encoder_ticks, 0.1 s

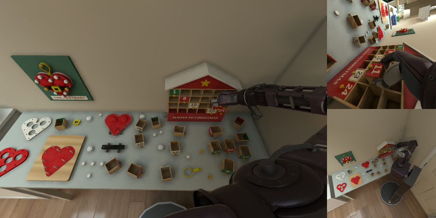R joints 39 93 -78 89 -9 24 32, 409 -469 993, 53 -24 -81, 43 90 1, 41, tips 13 14 105, 20 68 105, 6 67 105, -9 36 47, -18 35 43. Torso joints 807. Base. Head -26 52. Camera 118 -37 1521, 56 -27 -79, -44 -90 0
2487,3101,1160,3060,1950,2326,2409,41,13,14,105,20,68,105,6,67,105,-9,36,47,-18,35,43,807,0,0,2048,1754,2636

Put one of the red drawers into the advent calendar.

2489,3091,1169,3044,1928,2334,2431,26,15,33,101,19,59,104,5,58,103,-9,36,47,-18,35,43,807,0,0,2048,1755,2635
